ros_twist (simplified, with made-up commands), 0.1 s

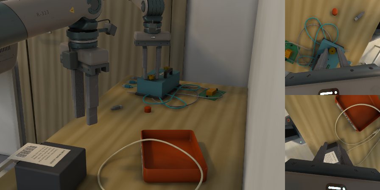R 561 -186 142, -1 0 -100, 89 -46 -1, 42. L 534 366 88, 0 0 -100, -89 -46 0, 35. Base. Camera 944 -843 466, -32 88 -34, 94 35 2

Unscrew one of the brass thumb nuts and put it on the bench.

right_twist: {linear: {x: 0.000, y: 0.000, z: 0.000}, angular: {x: 0.00, y: 0.00, z: 0.00}}
right_gripper: {position: 0.042}
left_twist: {linear: {x: 0.000, y: 0.000, z: 0.000}, angular: {x: 0.00, y: 0.00, z: 0.00}}
left_gripper: {position: 0.030}
cmd_vel: {linear: {x: 0.000, y: 0.000}, angular: {z: 0.00}}
